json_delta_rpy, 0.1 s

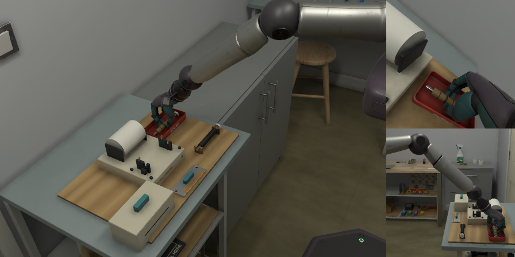R 742 211 869, 0 -1 -100, 100 4 0, 14, tips 15 31 124, 24 60 125, 6 60 125, -10 42 56, -22 42 51. Camera -15 1057 1732, 47 -63 -62, -82 -57 -5

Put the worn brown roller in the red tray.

{"arm": {"grip": 0.00, "thumb": {"thumb_x": 0.2, "thumb_y": -2.3, "thumb_z": 0.8}, "middle": {"middle_x": 0.0, "middle_y": 1.3, "middle_z": 0.6}}}
